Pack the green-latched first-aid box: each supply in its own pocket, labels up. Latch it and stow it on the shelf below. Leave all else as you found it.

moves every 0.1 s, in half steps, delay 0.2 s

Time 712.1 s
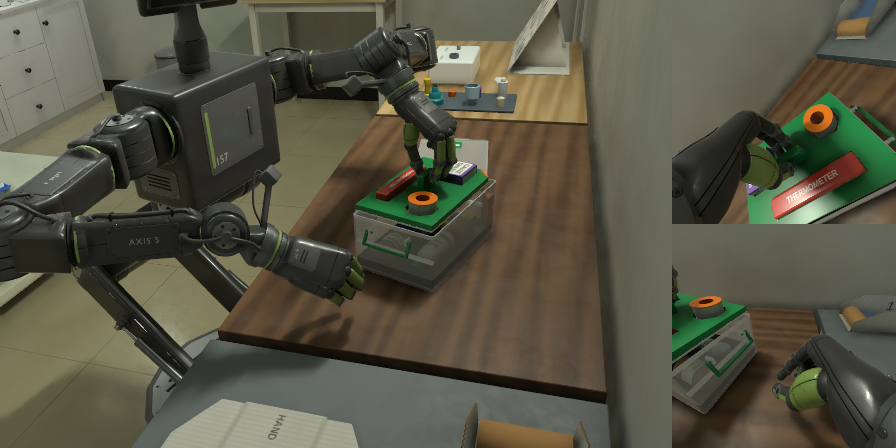C530 R497643455539579548585489448000t515537624i516557626m506544575r490540566l479539559e382602432 L532621500501600500421501562009t515466624i524442625m506443626r490458556l478458551e535588587

L501526502
L499524503
L499522503
L499522503
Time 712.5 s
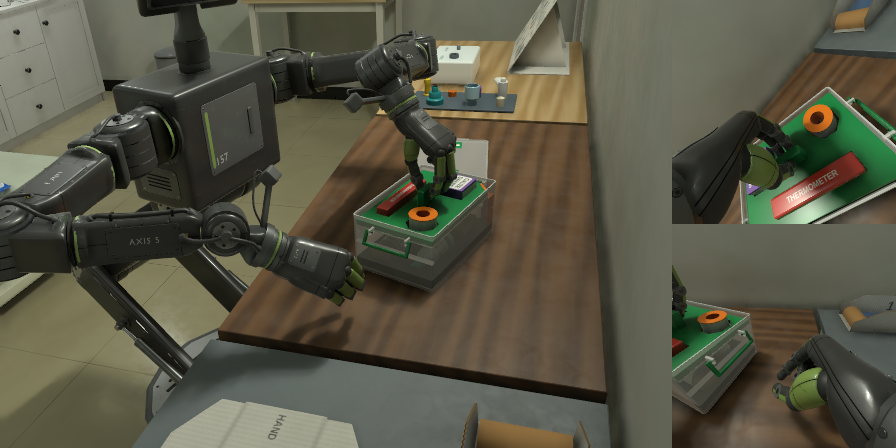C530 R497643455539579548585489448000t515537624i516557626m506544575r490540566l479539559e382602432 L532628500501600500421501562009t515466624i524442625m506443626r490458556l478458551e536593587

L501518502
L501512502
L500504504
hold
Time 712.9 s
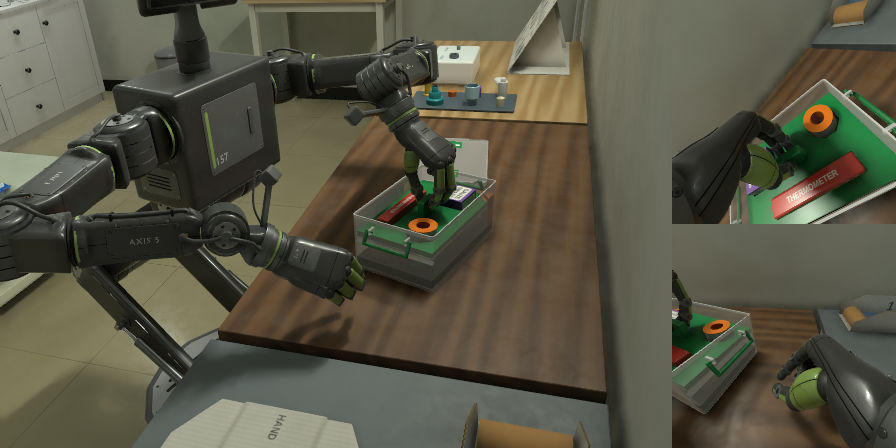C530 R497643455539579548585489448000t515537624i516557626m506544575r490540566l479539559e382602432 L532633499501600500421501562009t515466624i524442625m506443626r490458556l478458551e536595587

L499498503
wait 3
L499494503t500491498i499505499m500505498
Lt500499500i500501500m500501500
Lt500502500i500498500m500498500
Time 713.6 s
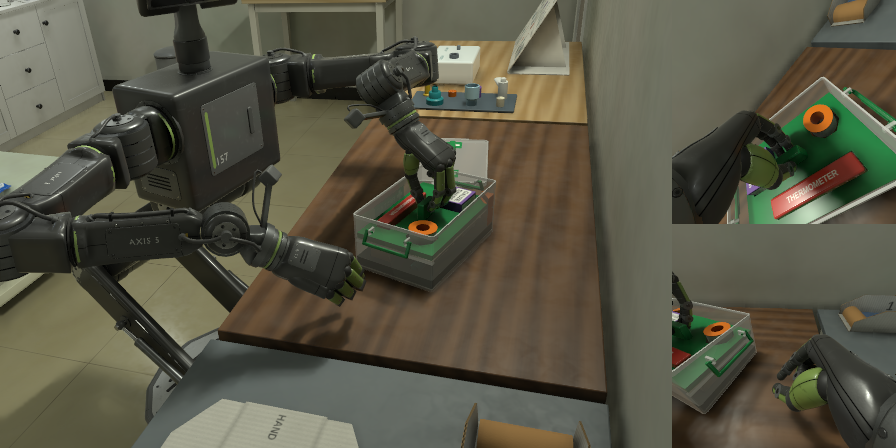C530 R497643455539579548585489448000t515537624i516557626m506544575r490540566l479539559e382602432 L532634500501600500421501562009t515466624i524442625m506443626r490458556l478458551e536596588

L501496502t500503500i500496500m500496500
L501492502t500506499i500493499m500491499r500501502l500501501
L499488503i500494500r500501504l501502503
L500478504t500503500m500495500l501503504
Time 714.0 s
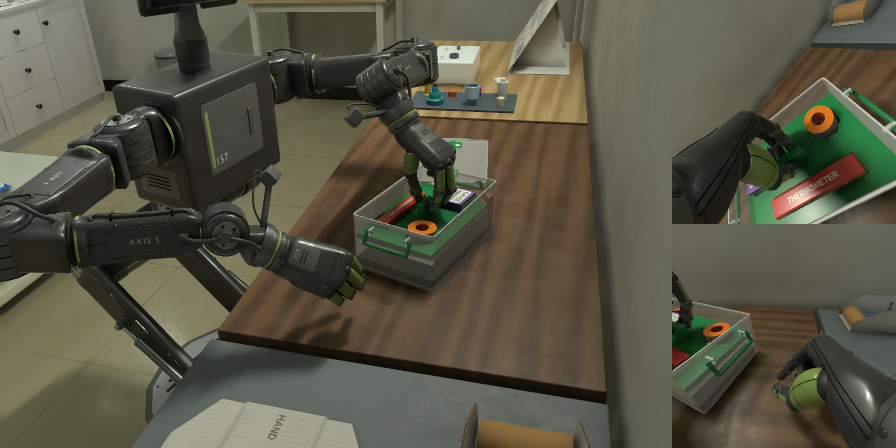C530 R497643455539579548585489448000t515537624i516557626m506544575r490540566l479539559e382602432 L532633500501600500421501562015t515470625i524439625m506440626r490458556l478458551e536595588

L502466512m500499500r500501506l501501505
L508460538498498501500t500499500l500501504e502476533
L516460565497496499500i500499500r500500504l500500503
L524468592500490500500r500500502
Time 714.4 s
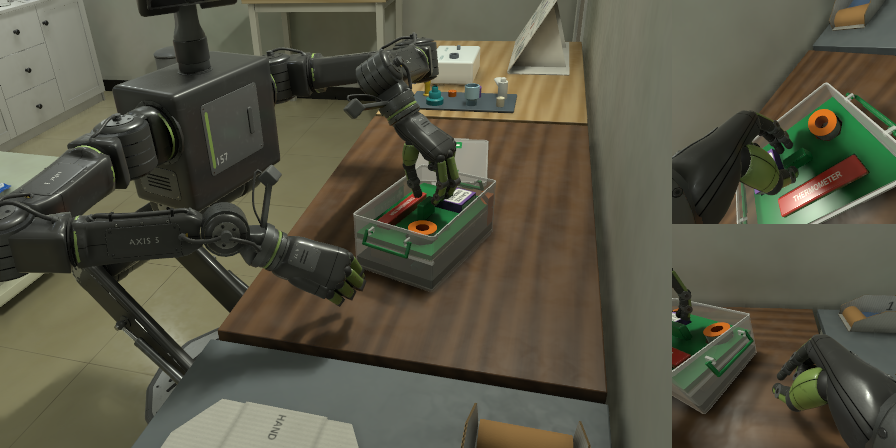C530 R497643455539579548585489448000t515537624i516557626m506544575r490540566l479539559e382602432 L533628500501600500421501562025t515474624i524434625m506433625r490459561l479461555e536593588

L530476608500486500500r500500502l500500502
L533482616500484500500
L531486617501484502500
L531492617501482502500e480504606
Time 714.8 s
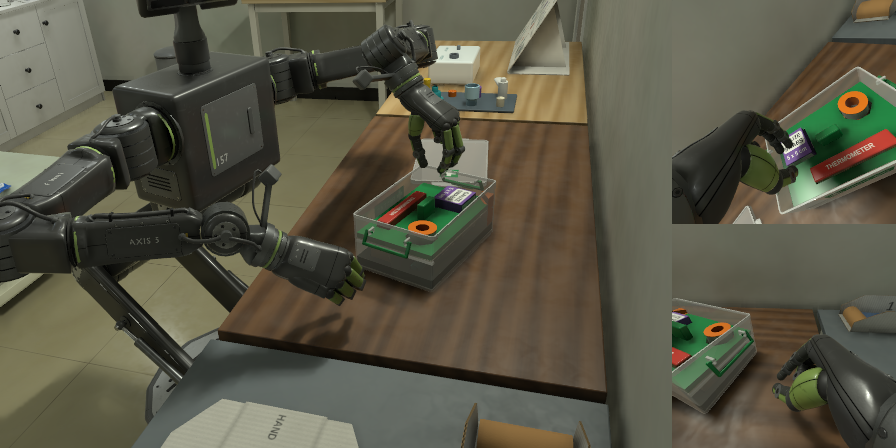C530 R497643455539579548585489448000t515537624i516557626m506544575r490540566l479539559e382603432 L538622519501600499417502556024t515473624i524433625m506433625r490460565l478461559e537591605

L530496615500482500500e471504605
L530498615500484500500
L531502617503484501500
L533508616503482501500
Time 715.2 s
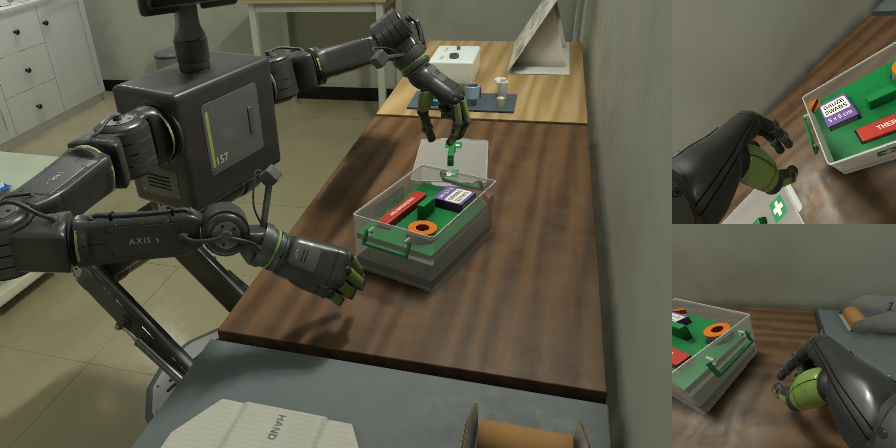C530 R497643455539579547585489448000t515537624i516557626m506544575r490540566l479539559e382603432 L545620547501600498410502543024t515473624i524433625m506433625r490460566l478461560e531593635

L532512614500482500500
L531520612500482500500
L528530609501484502500
L525546595501488502500
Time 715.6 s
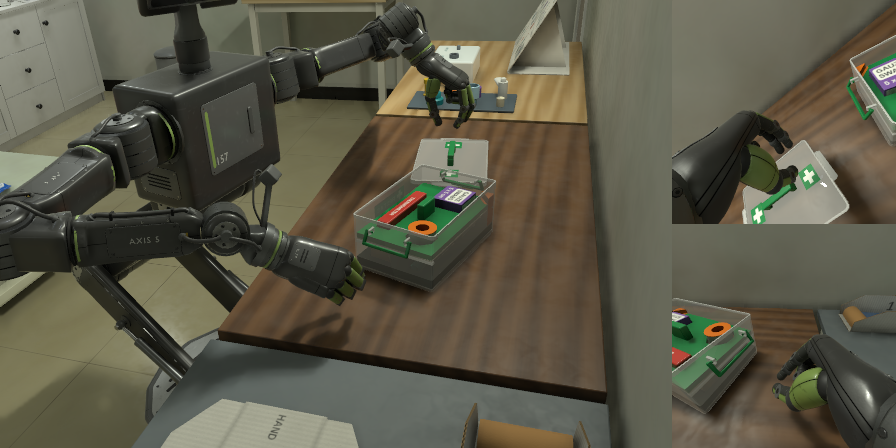C530 R497643455539579548585489448000t515537624i516557626m506544575r490540566l479539559e382603432 L552622570501600499405501532024t515473624i524433625m506433625r490460566l478461560e521597651

L523558579500490500500
L513558546
L504548518502498499500
L501528502
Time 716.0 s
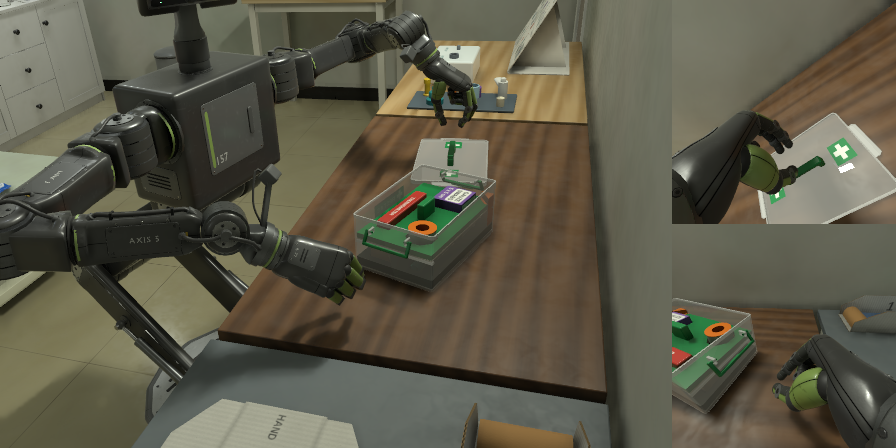C530 R497642456540579547585489448000t515537624i516557626m506544575r490540566l479539559e382603432 L557632591500600499403500523024t515473624i524433625m506433625r490460566l478461560e506601667

hold
hold
hold
R500498500
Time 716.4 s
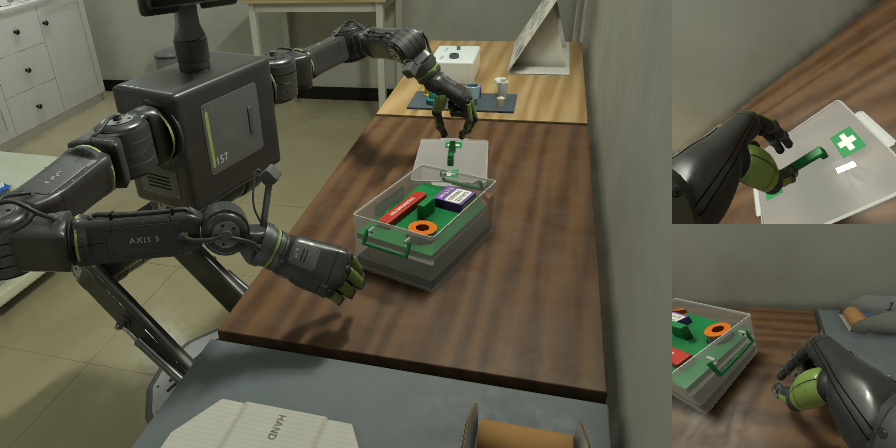C530 R497642456539579547585489448000t515537624i516557626m506544575r490540566l479539559e382603432 L558639594500600499402500522024t515473624i524433625m506433625r490460566l478461560e503602669

hold
L501498497
L500498496
L501500497
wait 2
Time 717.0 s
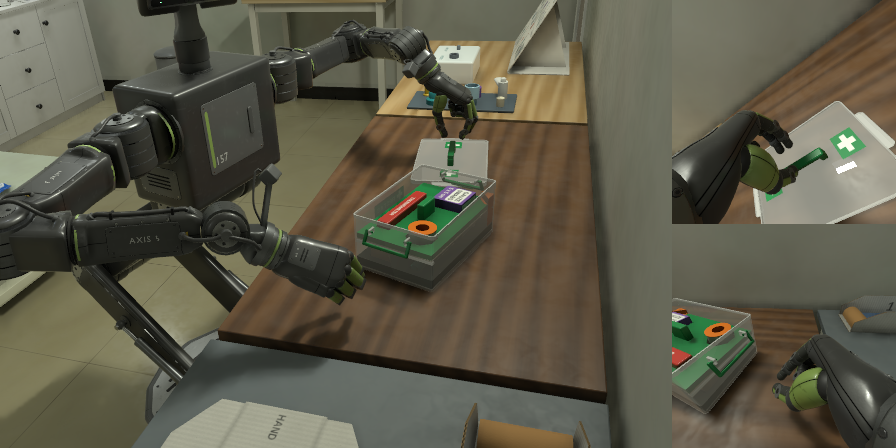C530 R497642456539579547585489448000t515537624i516557626m506544575r490540566l479539559e382602432 L558638593500600499402500522024t515473624i524433625m506433625r490460566l478461560e503602668

L496516501
L494534502
L496538501
L498530501500498500500t500496500i500504500m500505500
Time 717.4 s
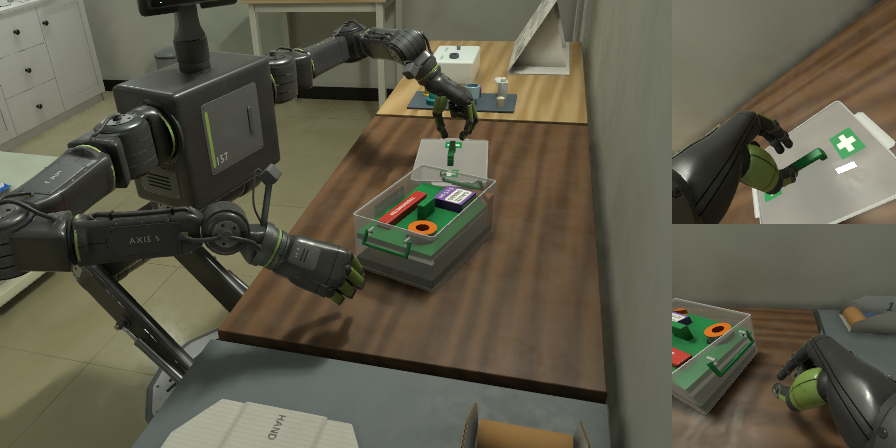C530 R497642456539579547585489448000t515537624i516557626m506544575r490540566l479539559e382602432 L558640593500600500402500522024t515473624i524433625m506433625r490460566l478461560e503602668

L498520501
L498512501t500496500i500505500m500505500
L500506500t500497500i500505500m500505500
L500500500t500497500i500505500m500505500
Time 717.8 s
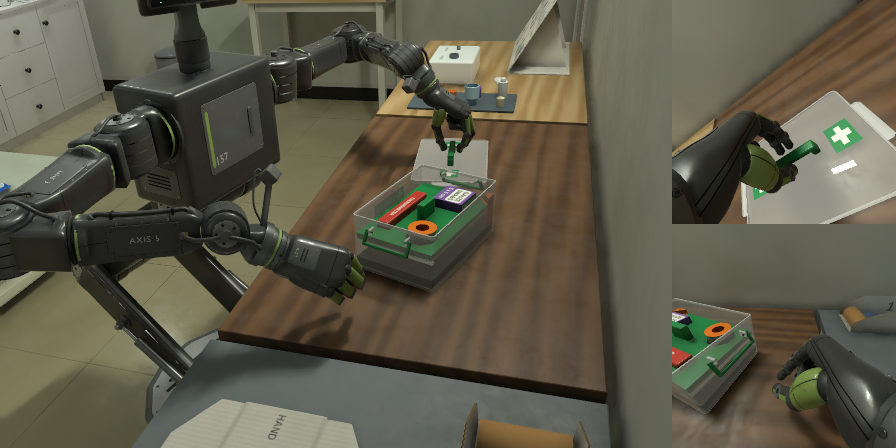C530 R497642456539579547585489448000t515537624i516557626m506544575r490540566l479539559e382602432 L557648593500600500402500521017t515469624i524437625m506438625r490460566l478461560e502602669

Lt500497500i499505500m500505500
Lt500501500i499505500m500500499
Lt500497499i499501499m500502499
Lt501491497i499502498m500504498r500500498l501500498
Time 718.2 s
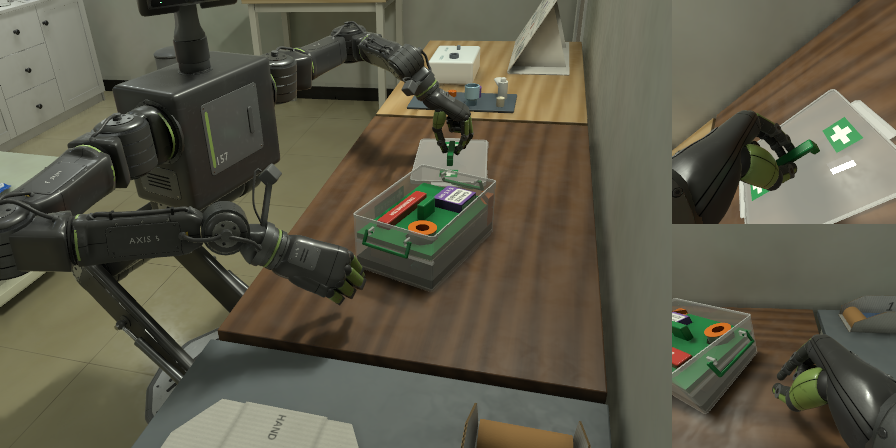C530 R497642456539579547585489448000t515537624i516557626m506544575r490540566l479539559e382602432 L557648593500600500402500521012t515468624i524441626m506441626r490460566l478461560e502602669

L500496500t501485496i499504498m500507498r500500497
L500474500t501485495i499506498m499507497l501499497
L499448496t501487496r500500497
L494422485500504500500i499507498r500500497l501499497
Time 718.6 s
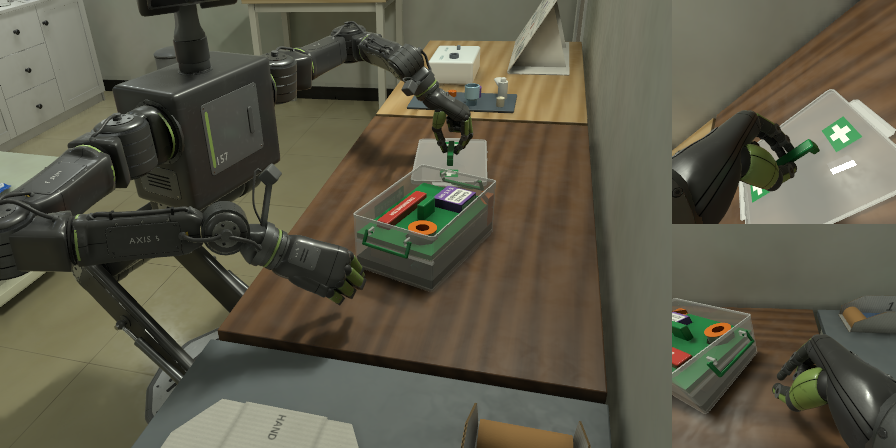C530 R497642456539579547585489448000t515537624i516557626m506544575r490540566l479539559e382602432 L557648593500600500402500521010t515467624i523442625m507442625r490460564l479461558e502602669

L491406471500506500500r500500497
L487406449500510500500m500507497r500500497l500500498
L482414428501512502500r500500497l500500498e566478441
L476428413501514502500e570466429
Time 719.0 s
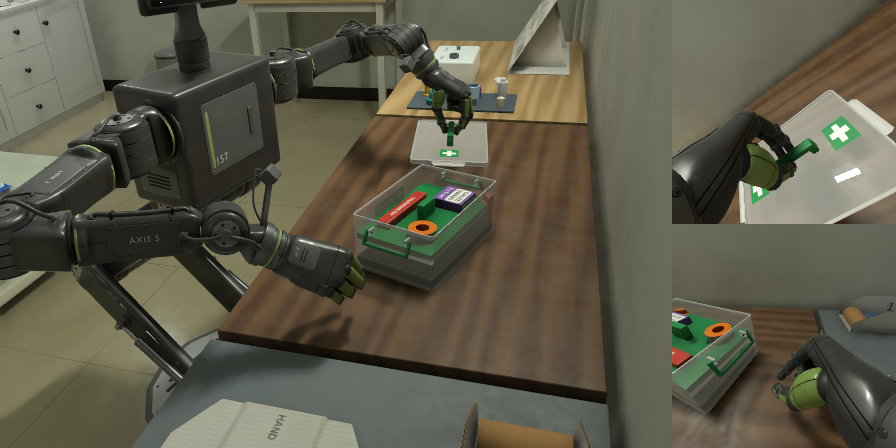C530 R497642456539579547585488448000t515537624i516557626m506544575r490540566l479539559e382602432 L556630589501600499403501524009t516466624i523442625m506442625r490460561l479460555e509601664

L473440404500514500500t500487496r500499498l500499498e567466422
L470454398500514500500
L471460393500514500500
L471470393500514500500r499499499l500499499
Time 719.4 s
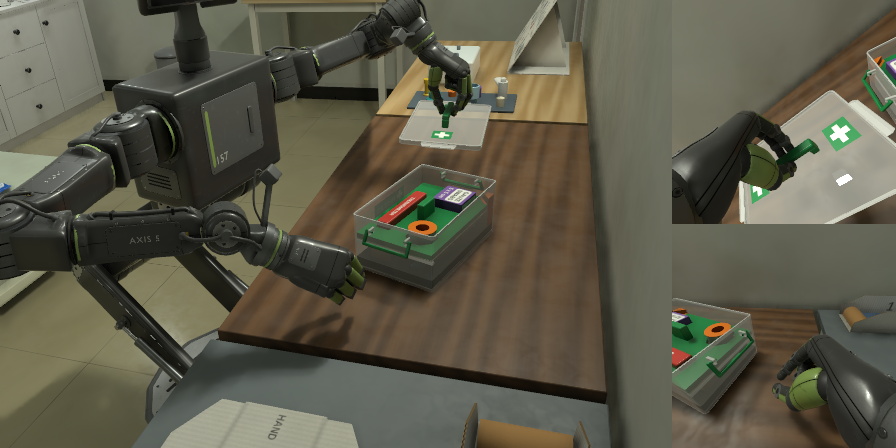C530 R497643456539579547585489448000t515537624i516557626m506544575r490540566l479539559e382602432 L552616572500600500406500533009t515466624i523442625m506442625r490460558l479460553e521595651

L470476392500516500500
L470482392499514498500
L468486390499514498500r500499499e522472400
L468492390498514501500e514476401
